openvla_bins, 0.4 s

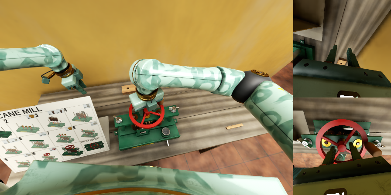R 1 54 477, 0 56 83, 89 -37 25, 43. L -332 -44 601, 13 52 84, -30 -79 54, 32. Base. Camera 621, 0 -57 -82

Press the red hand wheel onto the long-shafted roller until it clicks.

153 99 97 128 128 128 100 128 128 128 128 128 128 74 128 128 128
